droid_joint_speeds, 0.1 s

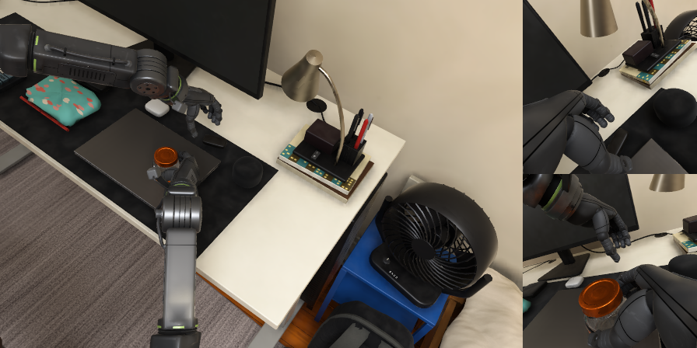R joints 27 14 -33 101 -147 48 -115, 566 42 79, 9 86 -50, 99 -10 0, 51, tips 12 8 104, 18 71 105, 3 73 105, -10 71 103, -23 68 92. L joints 100 16 -116 65 89 -37 48, 686 32 113, -1 -19 -98, -98 20 -3, 49, tips 13 -9 105, 18 -70 105, 4 -71 105, -11 -72 102, -23 -71 93. Torso joints 627. Camera 133 -419 824, 56 30 -77, 57 -81 11

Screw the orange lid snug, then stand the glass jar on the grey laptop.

[0.03, -0.01, -0.23, -0.19, -0.10, -0.27, 0.13, 0.54, 0.000, 0.000, 0.000, 0.000, 0.000, 0.000, 0.000, 0.000, 0.000, 0.000, 0.000, 0.000, 0.000, 0.000, 0.000, -0.08, -0.21, -0.23, -0.33, -0.37, -0.06, 0.95, 0.37, 0.000, 0.000, 0.000, 0.000, 0.000, 0.000, 0.000, 0.000, 0.000, 0.000, 0.000, 0.000, 0.000, 0.000, 0.000, 0.004]
